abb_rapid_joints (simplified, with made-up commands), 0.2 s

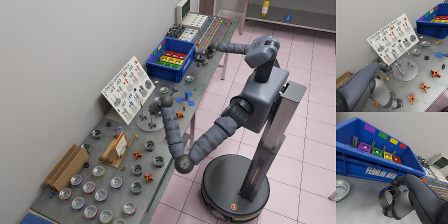R joints 54 60 -59 82 55 -51 39, 641 -411 93, 6 10 -99, 98 -21 4, 56, tips 15 10 124, 24 80 126, 7 81 125, -10 41 57, -22 41 51. L joints 29 64 -7 124 71 -89 40, 465 309 253, -7 -21 -98, -100 2 6, 80, tips 15 0 124, 24 -94 125, 6 -95 125, -10 -40 66, -21 -39 60. Torso joints 720. Base. Camera -169 1026 1305, 42 -52 -74, -80 -60 -4
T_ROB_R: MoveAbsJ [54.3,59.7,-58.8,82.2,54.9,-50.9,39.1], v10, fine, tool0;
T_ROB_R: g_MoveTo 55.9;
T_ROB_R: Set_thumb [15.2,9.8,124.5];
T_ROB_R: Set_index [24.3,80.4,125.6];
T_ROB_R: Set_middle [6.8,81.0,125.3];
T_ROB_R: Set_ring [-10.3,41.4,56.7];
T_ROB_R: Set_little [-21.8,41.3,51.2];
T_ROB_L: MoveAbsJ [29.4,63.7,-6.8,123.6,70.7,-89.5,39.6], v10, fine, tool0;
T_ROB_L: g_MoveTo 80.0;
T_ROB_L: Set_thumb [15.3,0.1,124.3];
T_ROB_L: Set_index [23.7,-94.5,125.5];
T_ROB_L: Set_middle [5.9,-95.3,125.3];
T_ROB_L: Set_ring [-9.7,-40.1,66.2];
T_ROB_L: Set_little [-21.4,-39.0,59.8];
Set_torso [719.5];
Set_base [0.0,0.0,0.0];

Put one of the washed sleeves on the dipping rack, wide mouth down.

T_ROB_R: MoveAbsJ [53.3,62.4,-55.1,88.4,59.0,-48.8,43.1], v300, fine, tool0;
T_ROB_R: g_MoveTo 41.5;
T_ROB_R: Set_thumb [17.3,42.8,117.6];
T_ROB_R: Set_index [22.6,64.5,123.3];
T_ROB_R: Set_middle [6.3,62.8,120.8];
T_ROB_R: Set_ring [-10.2,43.3,55.7];
T_ROB_R: Set_little [-21.3,41.0,51.3];
T_ROB_L: MoveAbsJ [25.1,62.8,-1.9,118.4,78.1,-86.7,37.1], v150, fine, tool0;
T_ROB_L: g_MoveTo 80.1;
T_ROB_L: Set_thumb [15.2,0.3,124.0];
T_ROB_L: Set_index [23.8,-94.4,125.4];
T_ROB_L: Set_middle [5.9,-94.2,125.3];
T_ROB_L: Set_ring [-9.7,-40.1,66.0];
T_ROB_L: Set_little [-21.3,-39.0,59.7];
Set_base [-0.1,0.0,0.0];
